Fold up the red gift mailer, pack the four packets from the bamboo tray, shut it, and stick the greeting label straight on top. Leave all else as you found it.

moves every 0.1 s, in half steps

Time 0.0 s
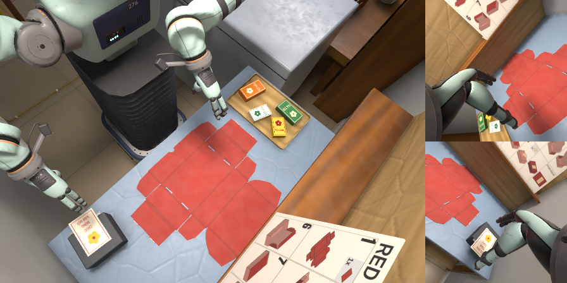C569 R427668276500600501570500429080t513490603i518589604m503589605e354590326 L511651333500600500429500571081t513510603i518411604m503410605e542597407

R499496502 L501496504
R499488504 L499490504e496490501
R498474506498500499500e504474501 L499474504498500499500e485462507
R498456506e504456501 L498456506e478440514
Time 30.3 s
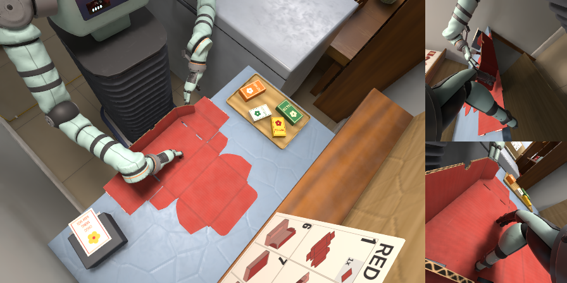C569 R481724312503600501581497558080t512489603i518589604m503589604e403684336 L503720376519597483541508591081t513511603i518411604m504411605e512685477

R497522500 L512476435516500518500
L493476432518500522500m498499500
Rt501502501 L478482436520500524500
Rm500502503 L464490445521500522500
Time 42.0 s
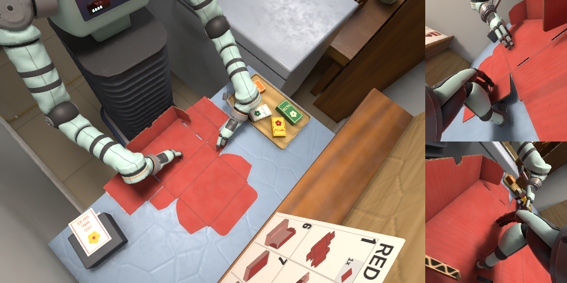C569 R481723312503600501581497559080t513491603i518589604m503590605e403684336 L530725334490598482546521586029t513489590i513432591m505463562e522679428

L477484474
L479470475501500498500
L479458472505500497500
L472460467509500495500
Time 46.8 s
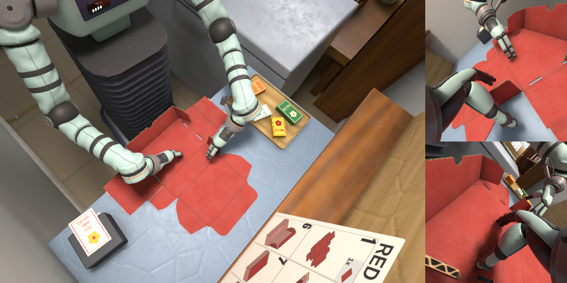C569 R481723312503600501581497559080t513491602i518589604m504590605e403684336 L524715327493600506556499583081t513508603i518411604m503412605e525667412

Lt498470503i501517504m500516501
Lt500469498i502518503m500516499
Lt502470495i501518502m500517497
Lt504471492i500518500m500516496
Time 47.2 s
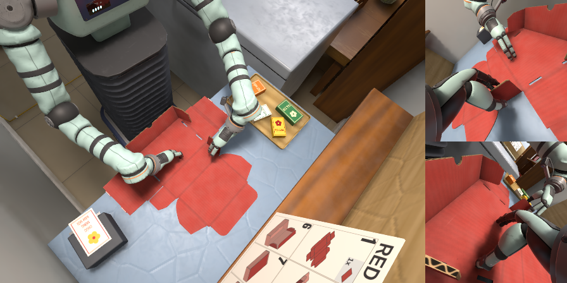C569 R481723312503600501581497559080t513491602i518589604m504590605e403684336 L524715327493600506556499583027t512472604i520431608m503434605e525667412

Lt504480493i499518498m500516495
Rm499496502 Lt503487495i499517497m501515493
Lt502491496i499515496m501514493
Lt503487493i498516494m501514492
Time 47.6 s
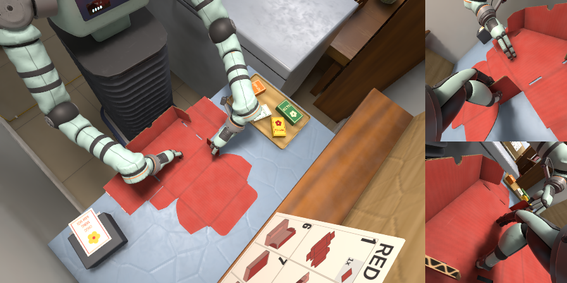C569 R481723312503600501581497559080t513491602i518589604m504590605e403684336 L524715327493600506556499583000t515458601i519448607m504446601e525667412

Lt504481489i498516494m500514492
Lt505476484
Lt505475483
L496496505t506474482
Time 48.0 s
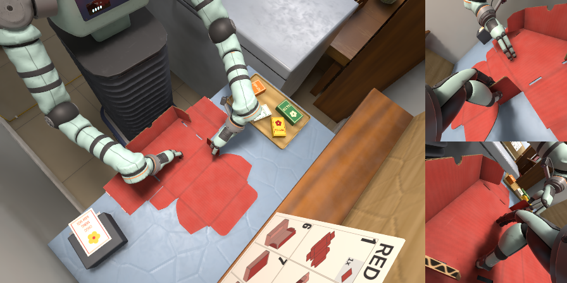C569 R481723312503600501581497559080t513491602i518589604m503590605e403684336 L524715327493600506556499583000t514458601i518449606m502447601e524667412

L486488514
L475486524498498496500
Rt499504501 L469490529492500488500
Rm497496503 L469492529485500483500
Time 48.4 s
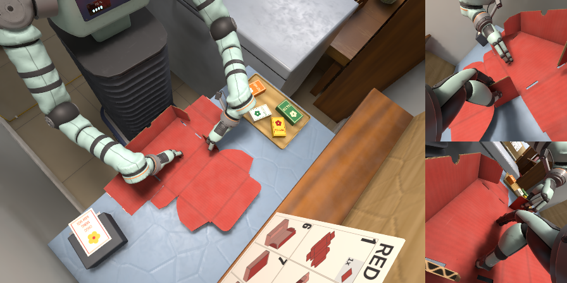C569 R481723312503600501581497559080t513491602i518589604m506590605e403684336 L520713331498600502556499583000t514457601i518449607m502447600e526671419

Rm496495503 L473496524481500479500
L475502518478500477500
Rm495495503 L478506518478500477500
Rm495495502 L478508518479500475500
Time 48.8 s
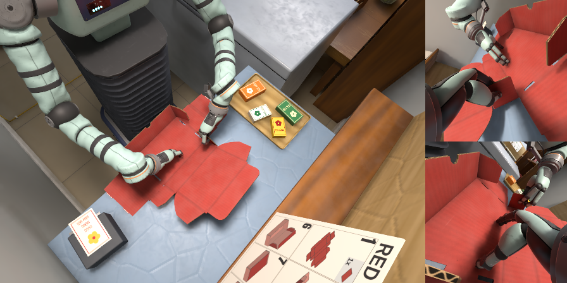C569 R481723312503600501580497559080t512491602i518589604m507590605e403684336 L516712334514598487556503583000t514457600i518448607m502447599e524678430

Rm494495502 L479512516479500475500
L476516517480502476500
Rt501504500m494494502 L474520520480502476500
Rm493494502 L472526521482500481500
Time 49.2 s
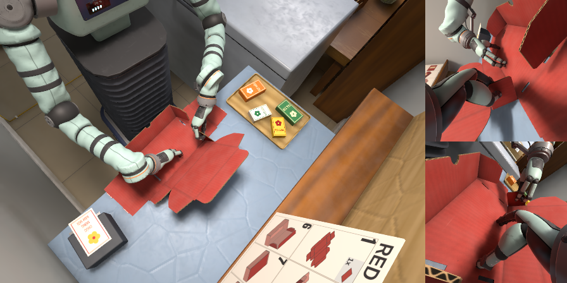C569 R480723312503600501580497560080t511491602i518589604m505591605e403684336 L512712337534589469557507582000t514456600i518448607m502447599e518684440

L475534521
Rt503503501 L483538515500500497500
Rm494493502 L495544506503500500500
Rt504503501m494492502 L503542500
